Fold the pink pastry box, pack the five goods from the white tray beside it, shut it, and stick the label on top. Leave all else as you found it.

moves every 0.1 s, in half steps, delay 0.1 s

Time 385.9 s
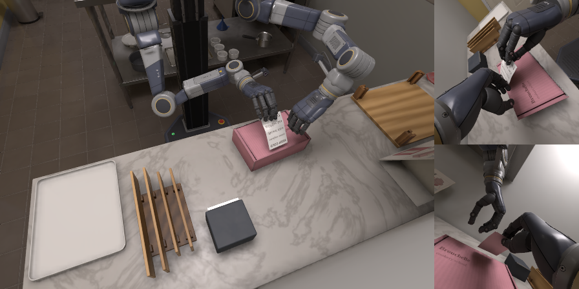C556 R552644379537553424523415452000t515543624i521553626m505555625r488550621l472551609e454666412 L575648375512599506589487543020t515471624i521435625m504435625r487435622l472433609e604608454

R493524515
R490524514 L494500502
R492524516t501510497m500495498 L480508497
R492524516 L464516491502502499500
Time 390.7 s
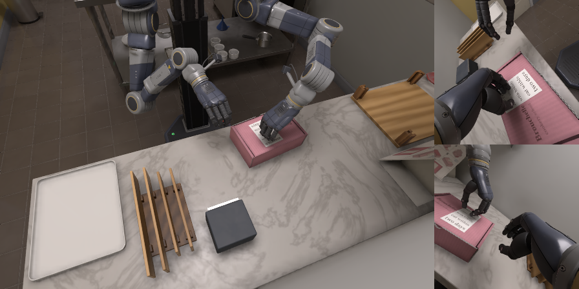C556 R509649378530591470550458424023t515528624i521566625m504566625r487567622l473568609e427671418 L554660377513599505590486542021t515471624i521433626m504435625r487435622l472433609e603615453

R427488446538484512500 L496522505
R456490470525490507500 L498512501
R485496493 L502506503
L502492506i500497501e500490497
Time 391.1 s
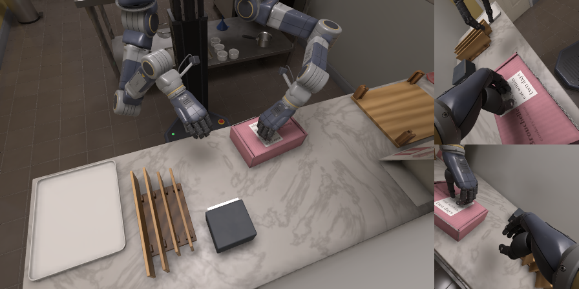C556 R494647368525597497561482422023t515528624i521566625m504566625r487567622l473568609e419662407 L553663379512599505590486542019t515471624i521438625m504436625r487435622l472433609e603617454

L499480513m500499501e504482502
L490478524
L481488536
L483500534
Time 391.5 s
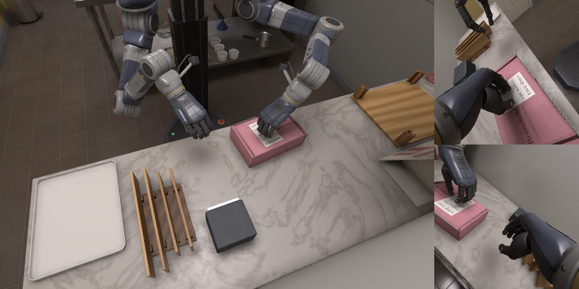C556 R495647368524597498561483422023t515528624i521566625m504566625r487567622l473568609e419662407 L552660382513599506590486541021t515471624i521435626m504435625r487435622l472433609e604614455

L487512527
L493520515
L499522506
L500514503
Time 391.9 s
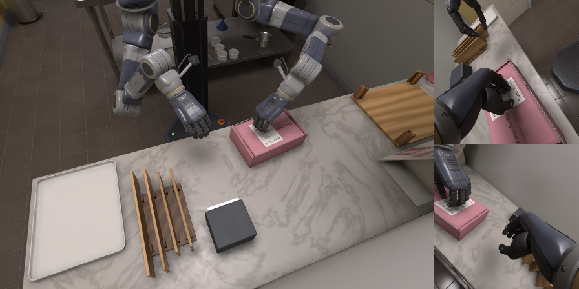C556 R495647368524597498561483422023t515528624i521566625m504566625r487567622l473568609e419662407 L550662387513599505590486542021t515471624i521435626m504435626r487435622l472433609e606616459

hold
Li500499500
L501508502
hold
Li500498501m500498501
Lm500497501
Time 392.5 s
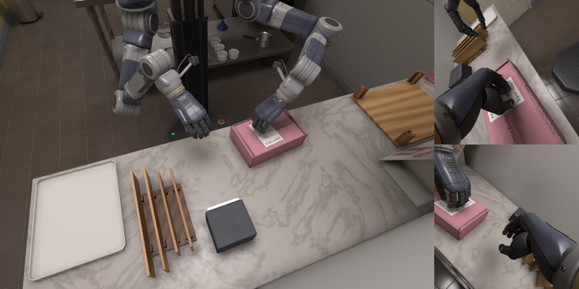C556 R494647368524597498561483422023t515528624i521566625m504566625r487567622l473568609e419662407 L549663387512599505590487542019t515471624i521437625m504437625r487435622l472433609e606617459

hold
Li500497501
R503500500 Lm500497501
hold
R500498500 Lm500496501
Li500496501
Li500496502
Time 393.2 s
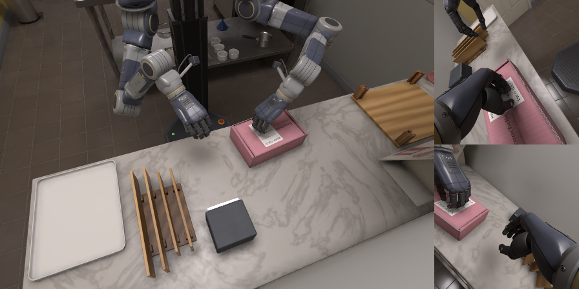C556 R495647368524597498561483422023t515528624i521566625m504566625r487567622l473568609e420662407 L549663387512599505590487542020t515471624i521436625m504436625r487435622l472433609e606617459

L501498502m500497502
L501482502e502486499
L500476503e501478494
L496484508i500501499m500502499
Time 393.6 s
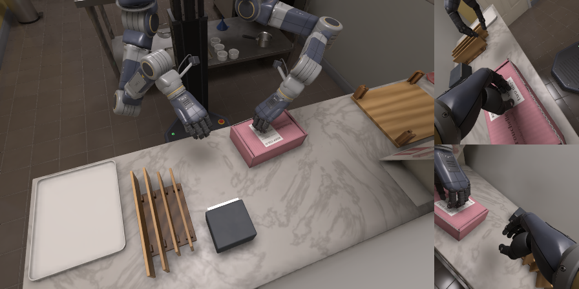C556 R495647368524597498561483422023t515528624i521566625m504566625r487567622l473568609e420662407 L550663387512599506590486542022t515471624i521434626m504433626r487435622l472433609e606616459

L490496517500498500500i500502499m500503499
L481498526500494500500i500502499
R500500503 L480506527
L487512519500498500500
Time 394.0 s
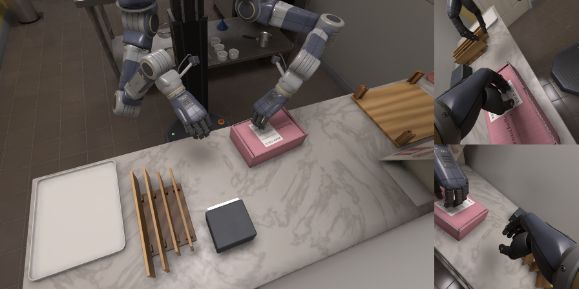C556 R495647368524597498561483422023t515528624i521566625m504566625r487567622l473568609e420662407 L548660390513599506589486543021t515471624i521434626m504435626r487435622l472433609e607614460

L493518510
L498520504500498500500
L500514503
L500508503m500499500
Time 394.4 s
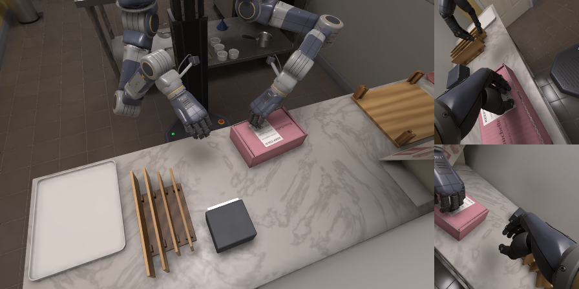C556 R495647368524597498561483422023t515528624i521566625m504566625r487567622l473568609e420662407 L546664392512599506589486545020t515471624i521435625m504436625r487435622l472433609e607617462

L501500502
L502484503
L501478502
hold
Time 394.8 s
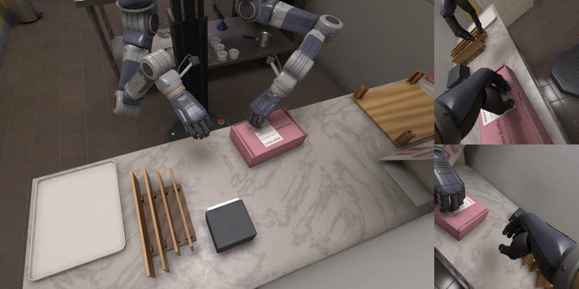C556 R495647368524597498561483422023t515528624i521566625m504566625r487567622l473568609e420662407 L546663392512599506588486545020t515471624i521435625m504436625r487435622l472433609e607616462

hold
L500498503
hold
R494496509t500491500i500509500m500509500r500508500l500509500 L500484503t500509500i500491500m500491500r500491500l500491500e500484497
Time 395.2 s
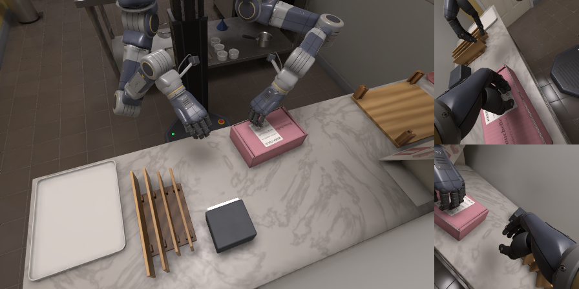C556 R495647368524597498561483422023t515528624i521566625m504566625r487567622l473568609e420662407 L546661393513599506588486545021t515471624i521435626m504435625r487435622l472433609e607616461

R483492524500498500500t500483500i500517500m500515500r500514500l500515500 L501458504t500518500i500483500m500483500r501486500l500483500
R474488536500496500500t500476500i500523500m500521501r500521500l500520500 L517446517498488504500t500525500i500476500m500476500r501480500l500480500
R472488537m500517500r500517500l500514499 L544456537496470508500m500483500l501486499
R475488537500496500500r500511500 L566470554495456511500m500490500r500487500e524504606
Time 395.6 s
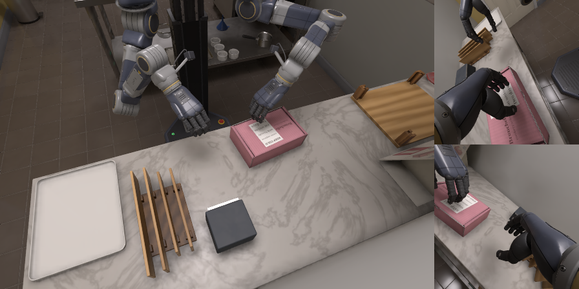C556 R491646373524597498562483423061t515509625i521585626m504584626r487584622l472587610e418663409 L549653395510599506585488551061t515491624i521415626m504415625r488418622l472413610e608612464

R475488537l500503499 L574480562497450512500l500496499e518504625
R480490527500498500500 L575482564497450512500
R489496513 L574484562497450512500
L573484561497450512500
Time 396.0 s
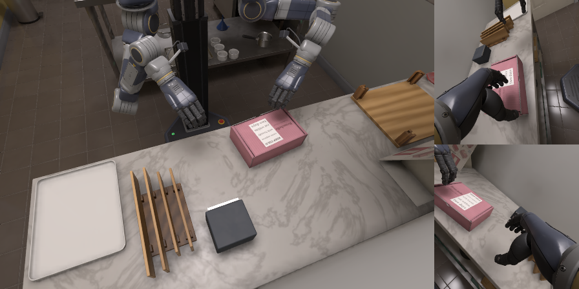C556 R487643379525597498563482424073t515502624i521590625m504590625r487591622l473592608e416664411 L565648408499600504562497579073t515497624i521410626m504409625r488409622l473409609e612613491

L573484561495450511500e470516620
L574486562495450511500e460510610
L575484564497450512500e453512600
L573484564497450512500e449514590
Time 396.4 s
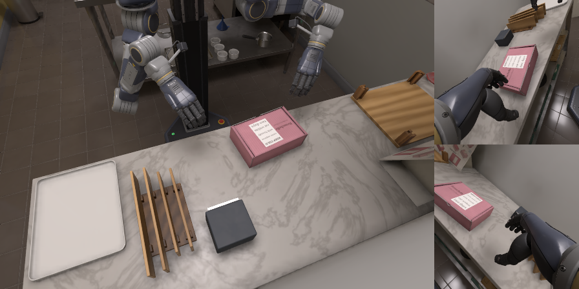C556 R486644379525597498563483424073t515502624i521590625m504590625r487591622l472592608e416664411 L579645419490600499532504595073t515497624i521410626m504409625r488409622l473409608e605618517

L573484564497450512500e445516581
R498498501 L555488549497462510500
L526494523498482504500
hold
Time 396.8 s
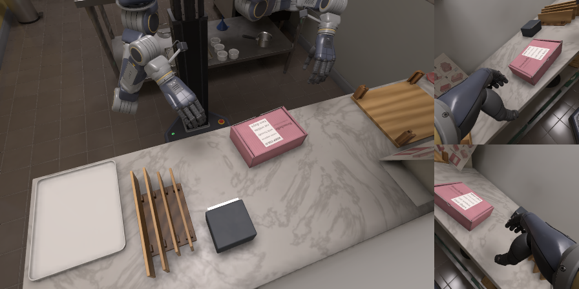C556 R486643379525597498563483424073t515502624i521590625m504590625r487591622l472592608e416664411 L594642432483598490496509599073t515497624i521410626m504409625r488409622l473409609e594621534

hold
hold
L497498502
hold
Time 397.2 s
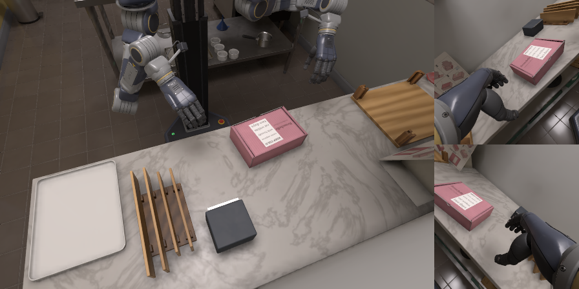C556 R487644379524597498563483424073t515502624i521590625m504590625r487591622l472592608e416663411 L594642432483598490495509599073t515497624i521410626m504409625r488409622l473409609e594622535

R495498503 L497498502
L497498502
hold
hold
